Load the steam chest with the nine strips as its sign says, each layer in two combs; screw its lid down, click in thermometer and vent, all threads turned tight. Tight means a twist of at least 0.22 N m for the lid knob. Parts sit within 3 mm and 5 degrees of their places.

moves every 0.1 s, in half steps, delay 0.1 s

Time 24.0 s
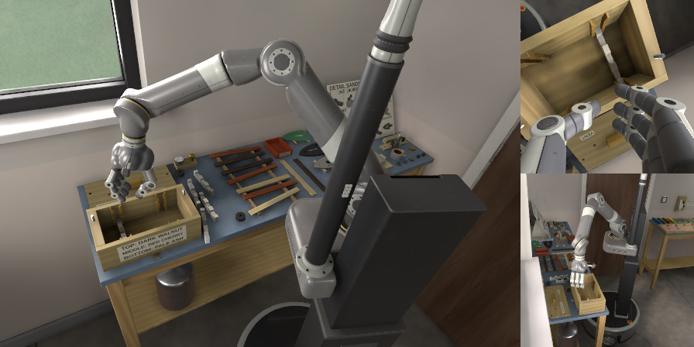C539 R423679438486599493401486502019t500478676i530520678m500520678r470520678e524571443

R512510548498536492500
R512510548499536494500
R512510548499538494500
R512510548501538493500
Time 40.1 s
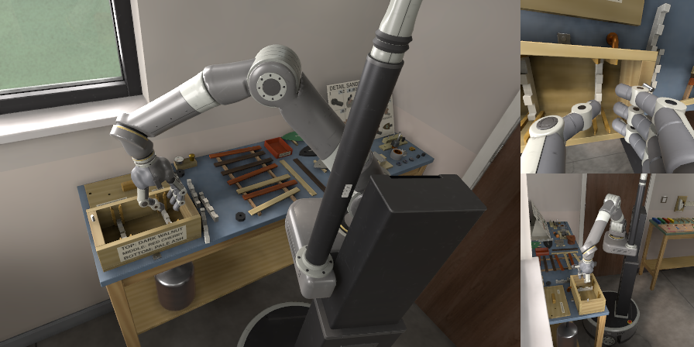C539 R450682434521597509582477552019t500478675i530520678m500520678r470520678e520565412

R555466505493474499500
R569494506491466500500
R576510507489464501500
R577514504489464501500
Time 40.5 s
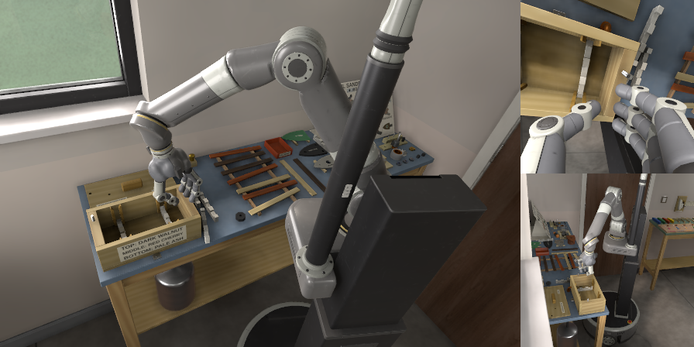C539 R462678435519598508570481569019t500478675i530520678m500520678r470520678e529557414

R576514507491464500500
R574516506491464500500
R571516509491464500500
R571516514492464502500
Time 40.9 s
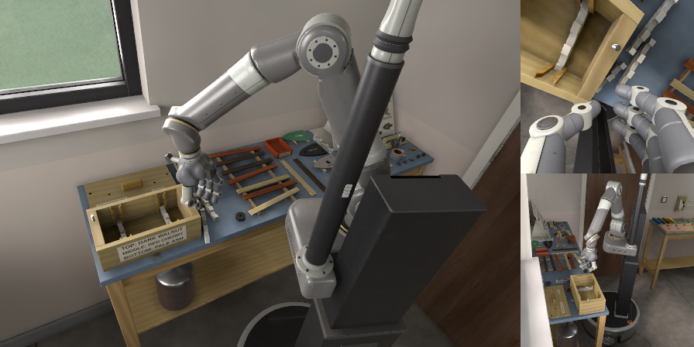C539 R479682436516599505548488587019t500478675i530520678m500520678r470520678e540550416

R570516519492464502500
R568516520492464502500
R565516524492464502500
R563516528492464502500
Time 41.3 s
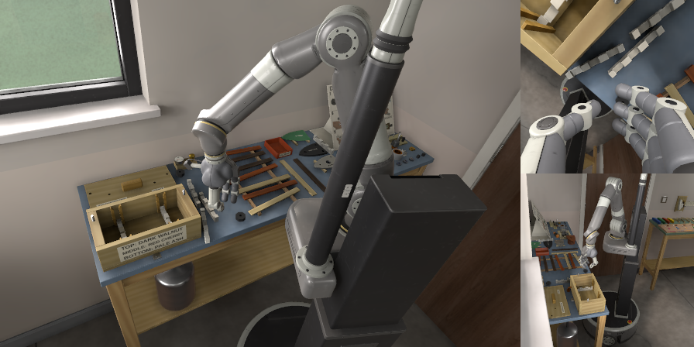C539 R494686440512599504522494597019t500478675i530520678m500520678r470520678e549546418

R562516530493464504500
R560518531495464503500
R559516534495464503500
R557516535495464503500
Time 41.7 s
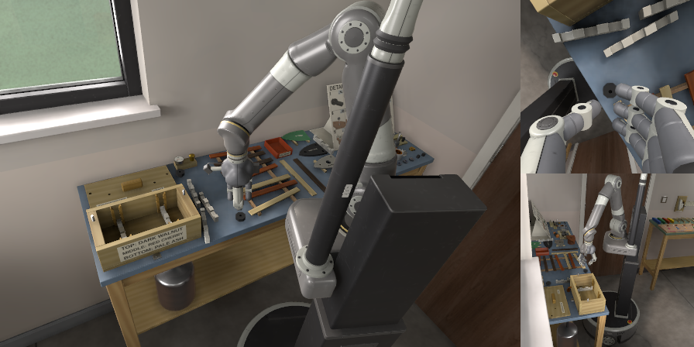C539 R507689447509600502495499600019t500478675i530520678m500520678r470520678e556543421

R557516538495464503500
R558516539495462503500
R556516540496462505500
R554516541496464505500
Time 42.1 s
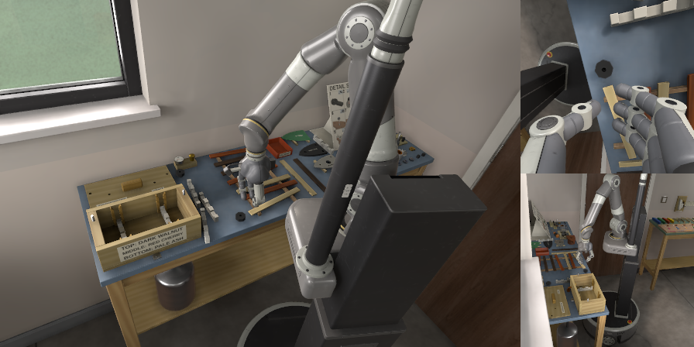C539 R519693455506600500467502594019t500478675i530520678m500520678r470520678e562543424

R552516542496464505500
R550516541497466504500
R540514533497472504500
R528510523499480503500
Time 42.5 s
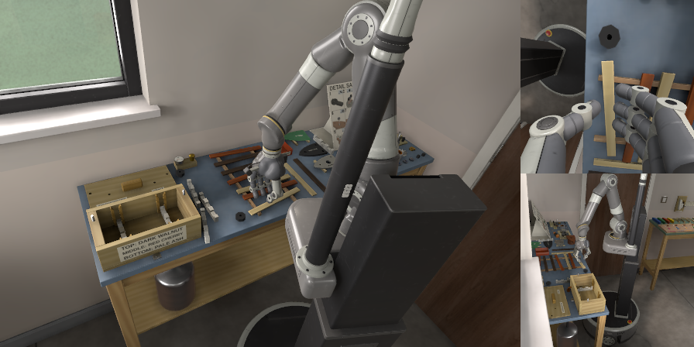C539 R531697464503600498444503583019t500478675i530520678m500520678r470520678e566543430

R514504513500488500500
hold
hold
R500500500
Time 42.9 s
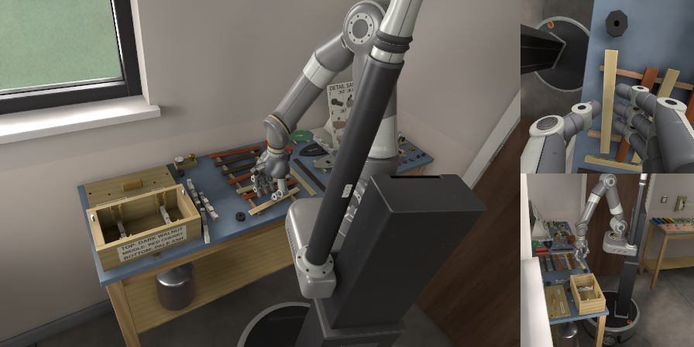C539 R533698466502600497437504578019t500478675i530520678m500520678r470520678e567544433

R504502503t500496500i500504500m500504500r500504500
R517510514
R529520525i500503500m500504500
R532530526
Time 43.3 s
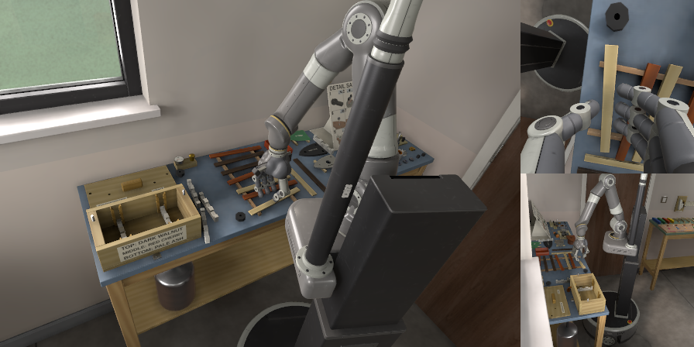C539 R535699468502600497438503578024t500475675i530523678m500523678r470523678e567544434

R524538519
R512538509
R504534503
R502520499
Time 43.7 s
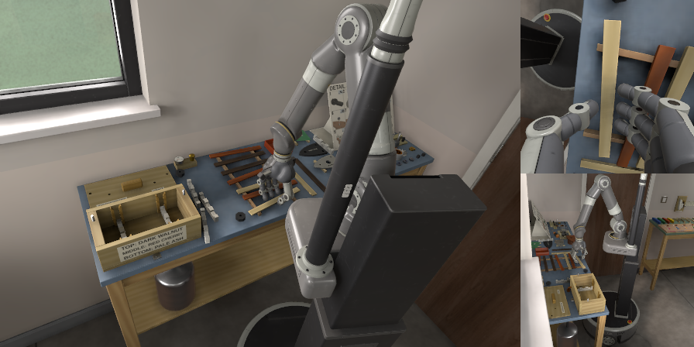C539 R540707472502600497438504578027t500474675i530524678m500524678r470524678e565548442

hold
hold
hold
Rt500503500i500496500m500496500r500497500
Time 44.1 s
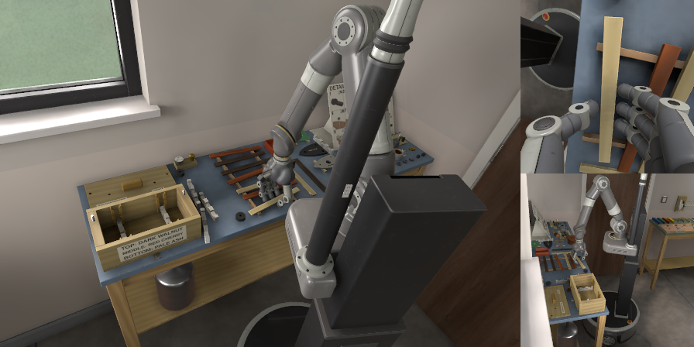C539 R540709472502600497438503578027t500474675i530524678m500524678r470524678e564549444

Rt500504500i500495500m500495500r500496500
Rm500495500
Rt500504500i500495500m500495500r500496500
Rt500499500i500495500m500499500r500496500
Rt500501500i500499500r500501500
Rt500504499i500499499m500498499r500500499
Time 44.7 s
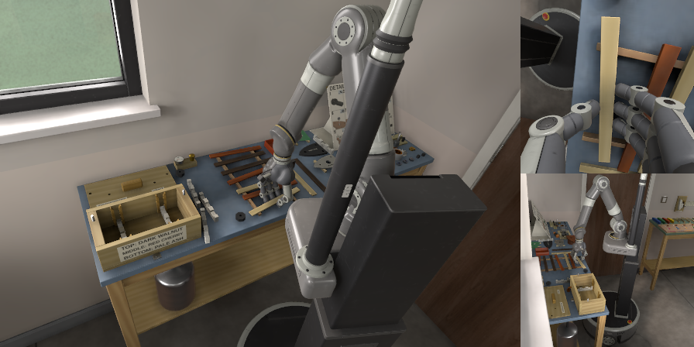C539 R540709472502600497438503578020t500477676i530519678m500519678r470520678e564549444

Rt500508498i500499499m500497499r500499499
Rt500509497i500497499m500496499r500496499
R500492500
R500482500i500496498m500495498
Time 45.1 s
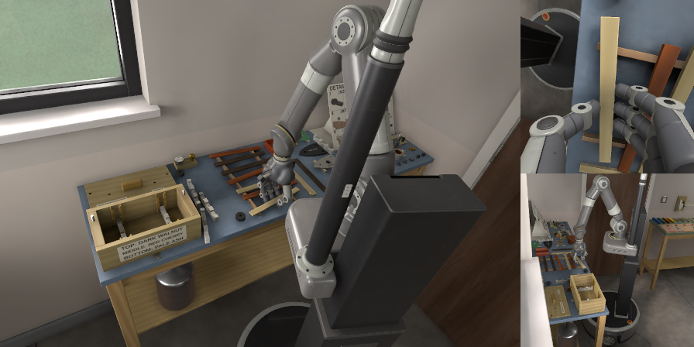C539 R540709472502600497438503578019t500478676i530519678m500519678r470520678e564549444

R500470500i500495498r500496499
R500462500
R500460500i500496499
R500462500
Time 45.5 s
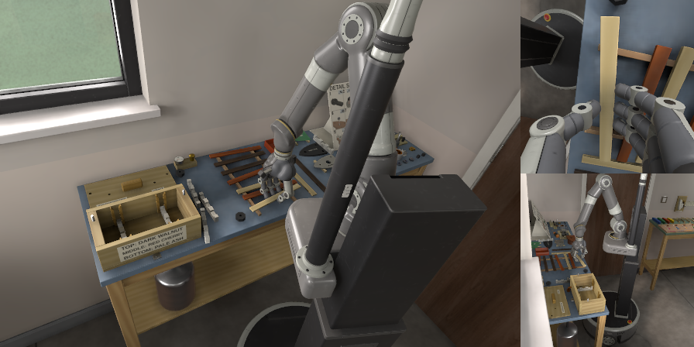C539 R540703472502600498438503578018t500478675i530519678m500519678r470520678e567546439

R500476500
hold
hold
hold
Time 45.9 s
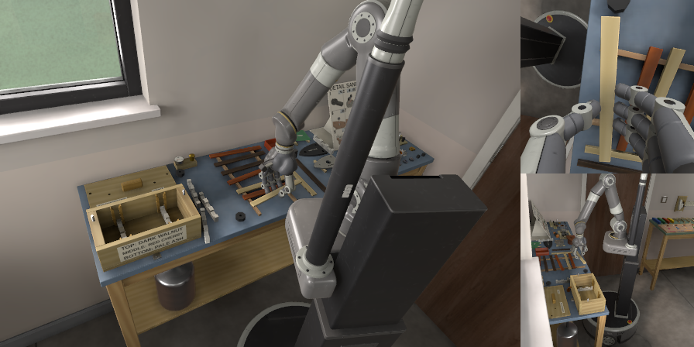C539 R540697472502600498438503578018t500478675i530519678m500519678r470520678e570543434

R495482498501496502500
R486464496501490502500
R475464488504480503500
R463472486505470504500
